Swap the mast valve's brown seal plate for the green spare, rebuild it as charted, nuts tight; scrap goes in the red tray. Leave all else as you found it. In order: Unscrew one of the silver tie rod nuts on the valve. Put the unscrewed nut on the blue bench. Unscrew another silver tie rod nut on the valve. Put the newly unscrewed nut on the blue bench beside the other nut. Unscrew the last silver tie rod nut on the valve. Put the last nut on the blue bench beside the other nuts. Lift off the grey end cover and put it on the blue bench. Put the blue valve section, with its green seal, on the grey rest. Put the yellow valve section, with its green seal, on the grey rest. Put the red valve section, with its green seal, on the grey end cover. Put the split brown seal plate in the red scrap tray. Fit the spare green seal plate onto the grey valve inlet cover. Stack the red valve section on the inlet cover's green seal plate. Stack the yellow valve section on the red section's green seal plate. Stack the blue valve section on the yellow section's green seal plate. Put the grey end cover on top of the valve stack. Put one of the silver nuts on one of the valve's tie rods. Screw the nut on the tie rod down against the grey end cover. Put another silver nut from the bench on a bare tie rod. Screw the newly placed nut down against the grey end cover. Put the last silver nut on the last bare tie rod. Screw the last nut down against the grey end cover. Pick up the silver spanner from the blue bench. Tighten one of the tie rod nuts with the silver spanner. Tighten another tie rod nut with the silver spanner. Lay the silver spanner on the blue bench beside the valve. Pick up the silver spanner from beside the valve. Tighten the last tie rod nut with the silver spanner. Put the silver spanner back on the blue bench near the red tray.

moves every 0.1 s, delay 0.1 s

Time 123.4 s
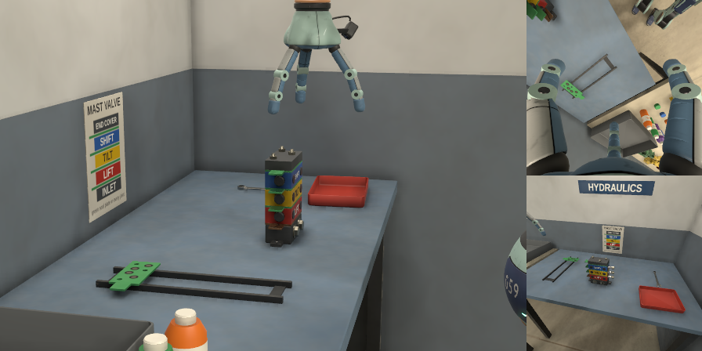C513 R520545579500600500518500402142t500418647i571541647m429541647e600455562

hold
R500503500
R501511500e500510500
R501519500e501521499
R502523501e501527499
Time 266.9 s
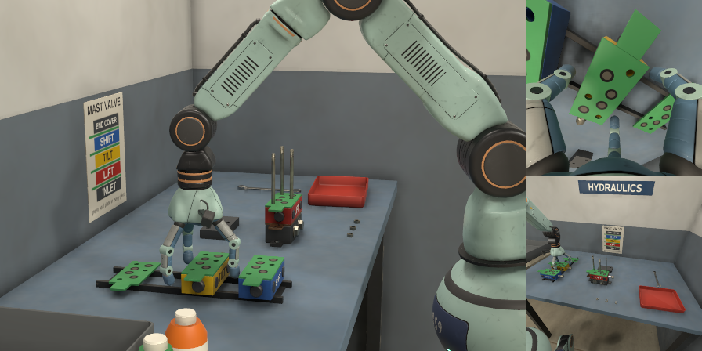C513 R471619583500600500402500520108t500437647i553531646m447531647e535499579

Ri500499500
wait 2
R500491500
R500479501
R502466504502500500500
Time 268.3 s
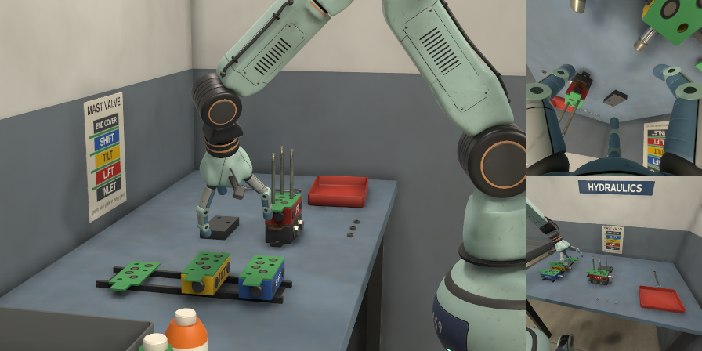C513 R488601620509584553402497522121t500432647i559534646m441534647e546490580

R526502552526501495500
R523502545523501495500
R519502537519501496500
R513502527513501497500
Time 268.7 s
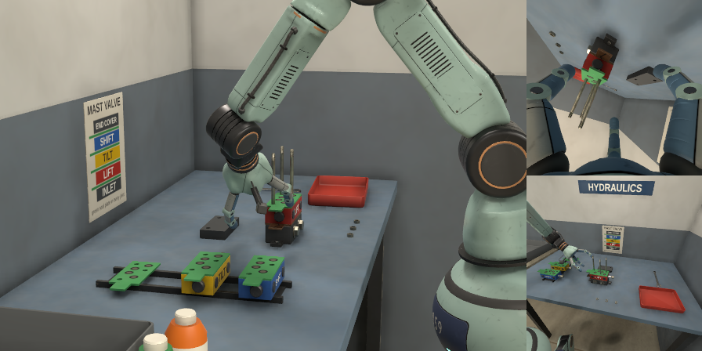C513 R497601641515561578403495522121t500432647i559534646m441534647e541494583

R508501517509501498500
R505501508
hold
R501500500
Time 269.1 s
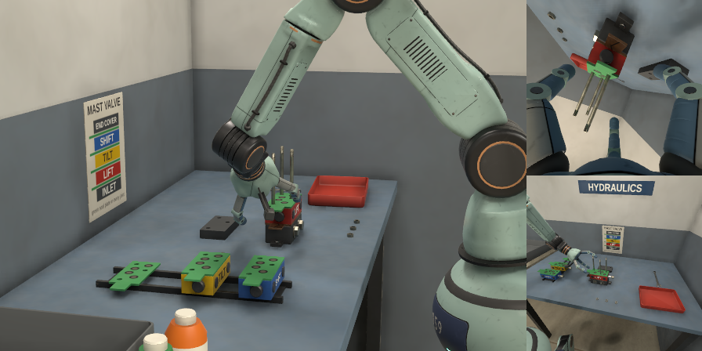C513 R500601646516555582403495523121t500432647i559534646m441534647e539496584

hold
R500501501
R502505507
R504510515
R505514523
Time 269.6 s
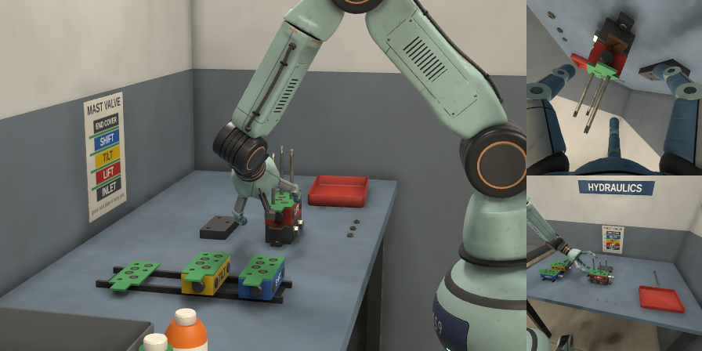C513 R500602648516555582403495522121t500432647i559534646m441534647e537497586

R506516527
R506517526
R505515523
R505512518
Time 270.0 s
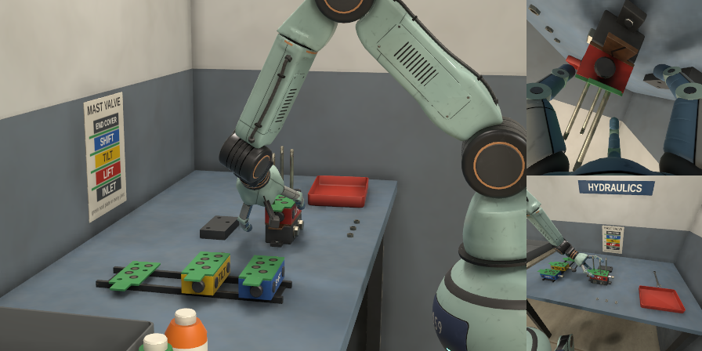C513 R502609659517555582403495523121t500432647i559534646m441534647e533502592

R503508513
R502504507
hold
hold
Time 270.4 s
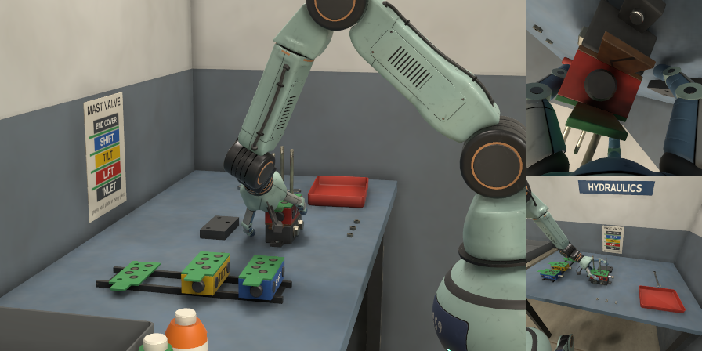C513 R504612664516555582403495523121t500432647i559534646m441534647e532503594

Rt500507500i495497500m504498500
hold
Rt500505500i495497500m504498500
Ri495497500m504498500
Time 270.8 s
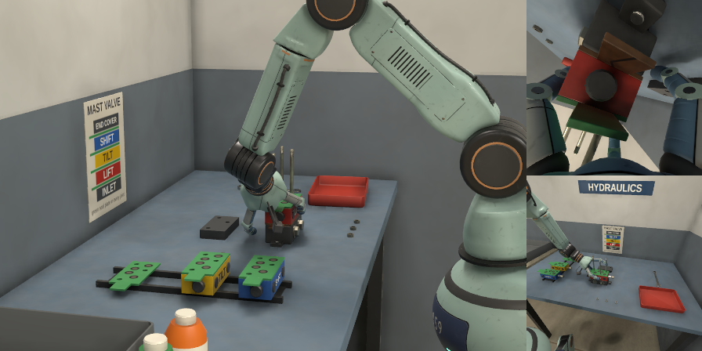C513 R504612664516555582403495523107t500438647i553530646m446531647e532503594

Ri495497500m504498500
Rt500501500i495497500m504498500
Rt500503500i495497500m504497500
Rt500499500i495497500m504497500
Ri495497500m504497500
Ri495497500m504498500
Ri495497500m504498500
Ri495498500m504498500
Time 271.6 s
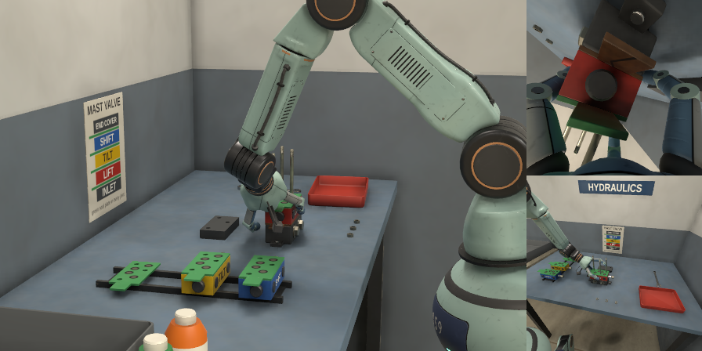C513 R504612664516555582403495523096t500437647i544525646m453527647e533503594

Ri496498500m504498500
Ri496498500m504498500
Ri496497500m504498500
Ri496497500m504498500
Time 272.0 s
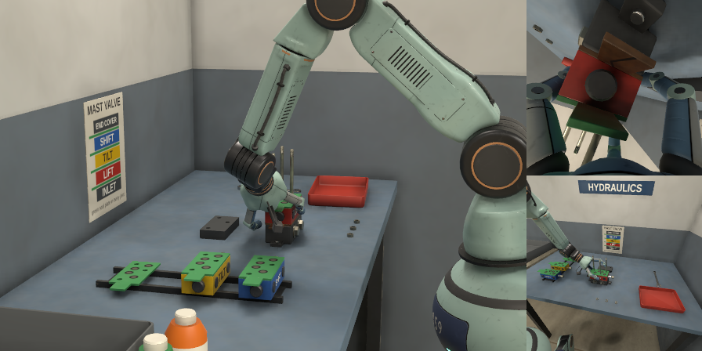C513 R504612664516555582403495523089t500437647i539523646m458524647e533503594

Ri496498500m504497500
Ri496498500m504497500
Ri496498500m504497500
Ri496498500m505498500
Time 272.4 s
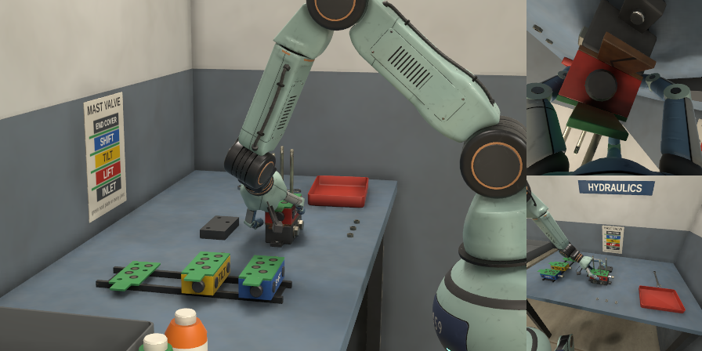C513 R504612664516555582403495523082t500437647i534520646m462521647e533503594

Ri496498500m505498500
Ri496498500m505498500
Ri496498500m504497500
Ri496498500m504497500
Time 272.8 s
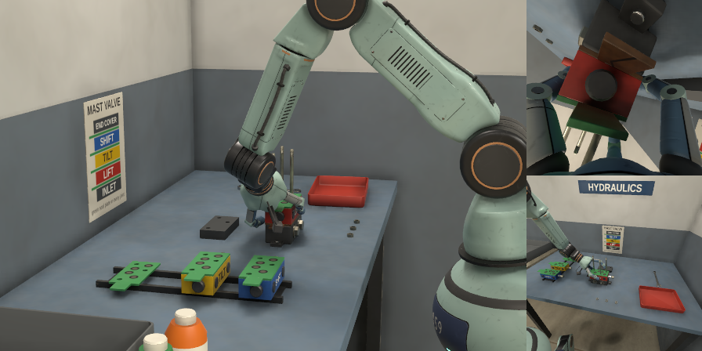C513 R504612664516555582403495523074t500437647i530517646m468519647e533503594

Ri496497500m504497500
Ri496497500m505498500
Ri496498500m505498500
Ri496498500m505497500
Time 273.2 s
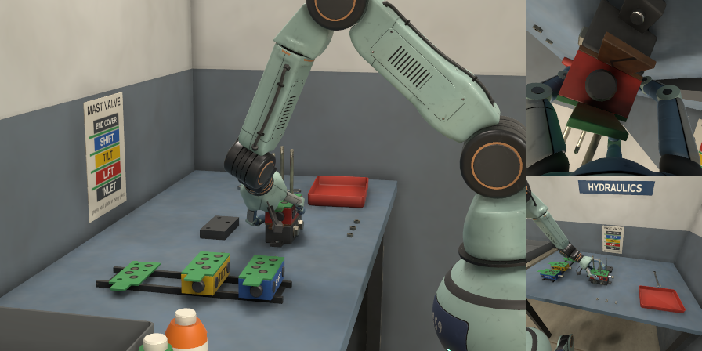C513 R504612664516555582403495523067t500437647i525514646m473516647e533503594

Ri496498500m504497500
Ri496498500m504497500
Ri496498500m505497500
Ri496498500m505497500
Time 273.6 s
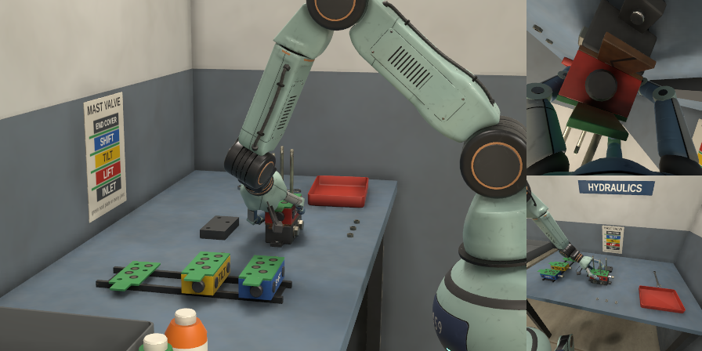C513 R504612664516555582403495523059t500437647i521512646m478513647e533503594

Ri496497500m505497500
Ri496497500m505497500
Ri496497500m505497500
Ri496498500m505497500
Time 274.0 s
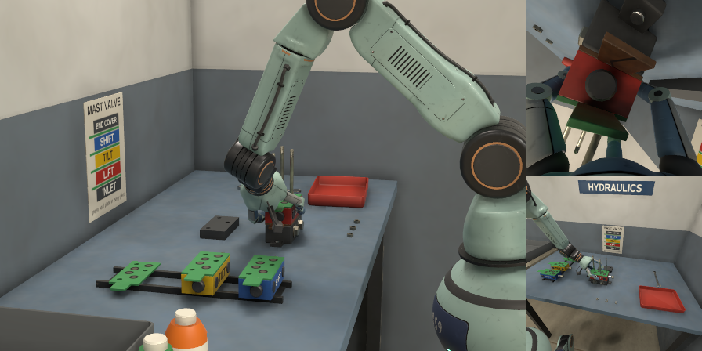C513 R504612664516555582403495523051t500437647i516509647m484509647e533503594

Ri496498500m505497500
Ri496498500m506497499
Ri495497500m506496499
Ri498498500m506496499
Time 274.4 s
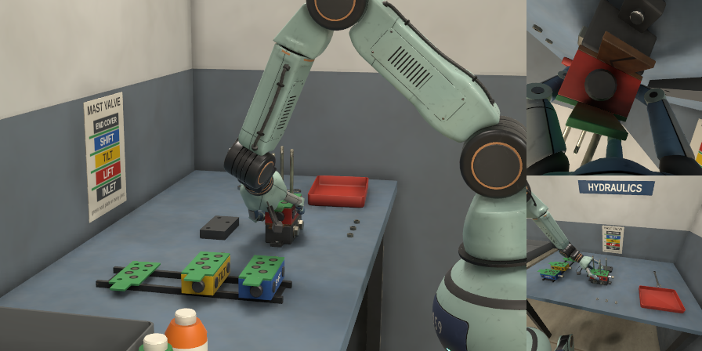C513 R503612664516555582403495522045t500437647i512507647m489508647e532503594

Ri500500499m505496499
Ri501500499m506495499
Rt500510500i493496497m506495496
Rt500521499i483489490m516488488
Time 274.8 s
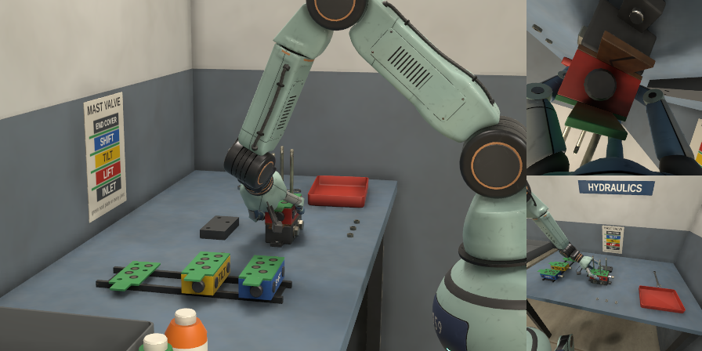C513 R503612664516555582403495522040t500438647i511507646m493507648e532503594

Rt500529497i474484481m525483478
Rt500531496i475483479m525481476
Rm524481478
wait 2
R499496499
R499492499
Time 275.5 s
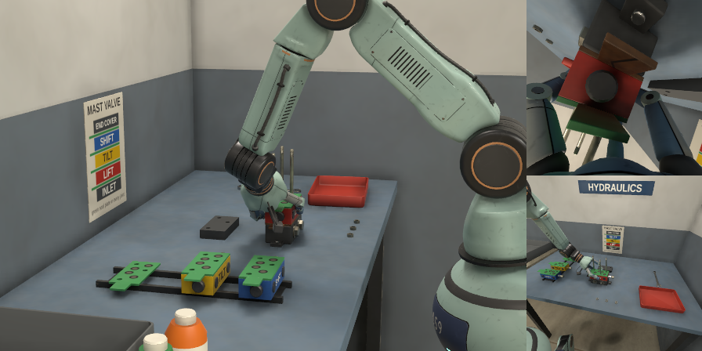C513 R504612664516555582403495523035t500441646i507506645m496507646e533503594

R499489500i476482480m522480479
R500487499
hold
R500495499
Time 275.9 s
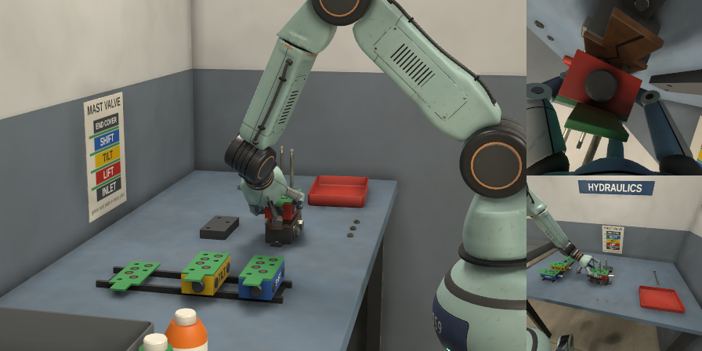C513 R504609664516555582403494523035t500440646i507506645m496506646e535501594

R499494498
hold
hold
R500492499501500499500m521480480
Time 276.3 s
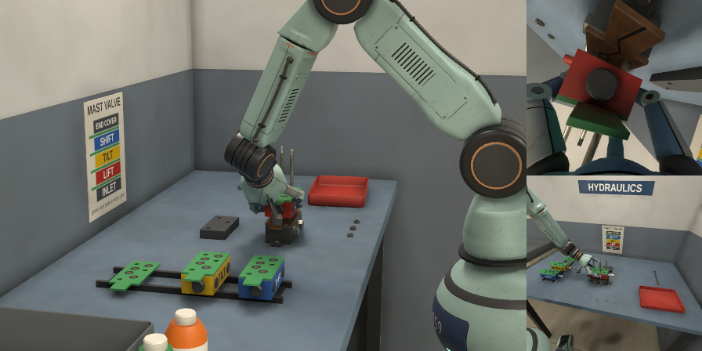C513 R503609664516555582403494523035t500440646i507506645m496506646e535500594

R501486500
R501481499
R500478499
R500476499i476482479m520479481
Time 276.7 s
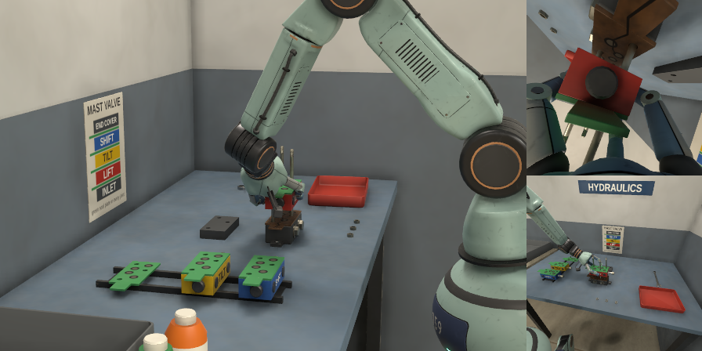C513 R504602664516554583403494523035t500440646i507506645m497506646e539497592

R500475499
R500475499
R500475499
R500478499
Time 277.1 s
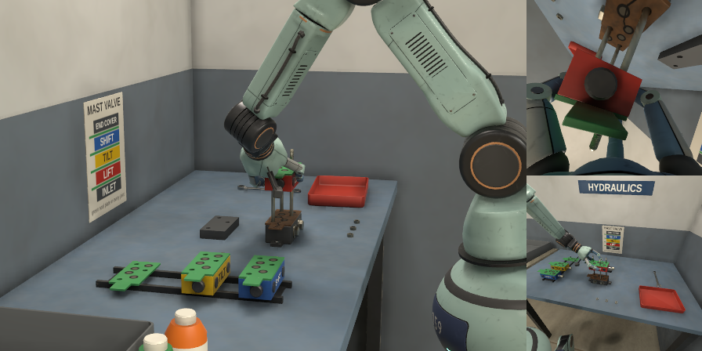C513 R504592664516554582403494523035t500440646i507506645m497506646e545492590

R500482499m519479481
R500488499
hold
hold
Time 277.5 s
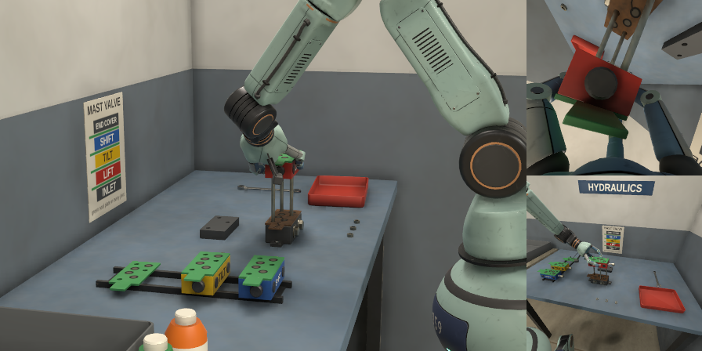C513 R504588664516554582403494523035t500440646i507505645m497506646e548490589

hold
hold
Rm518479481
R501498498
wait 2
Rm517478482
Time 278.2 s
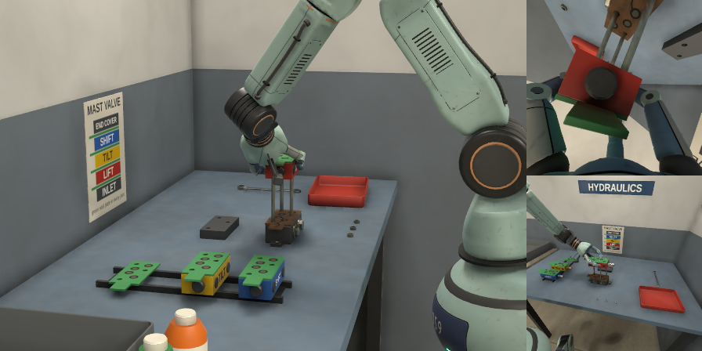C513 R504588664516554583403494523035t500440646i507505645m496506646e548490589

hold
R500496499
R500491499500500500500
R500485499
R501480499
R501476499
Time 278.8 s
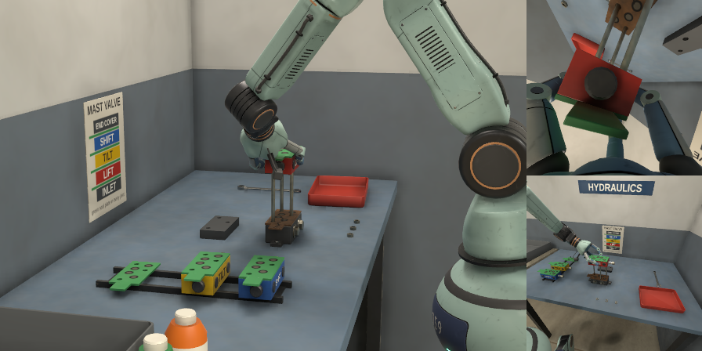C513 R504583664515554583403493523035t500440646i507505645m496506646e551488588

R500473499
R500474499i477483480m516478483
R500476499500501498500
R500481499
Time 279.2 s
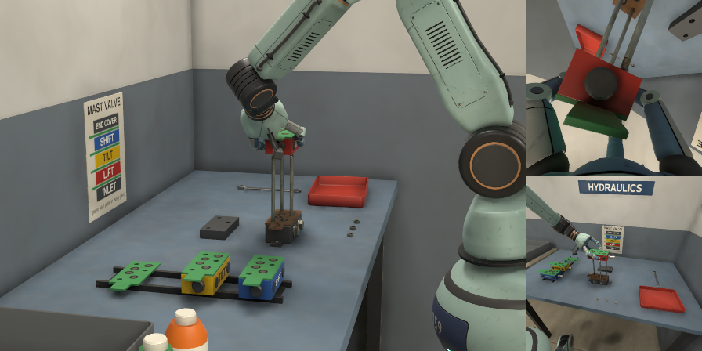C513 R504573664516554582403493523035t500440646i507505645m496506646e556485586

R500488499500500499500
hold
hold
R500497499
R499497499
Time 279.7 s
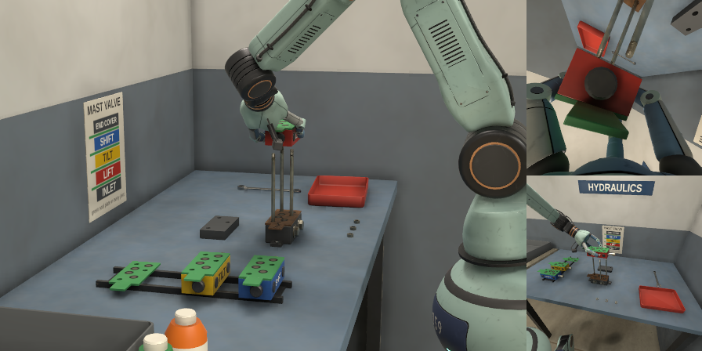C513 R504571664516554582403493523035t500440646i507505645m496506646e557484586

R492496501
R482496503m515478483
R472497505501499498500
R465497507
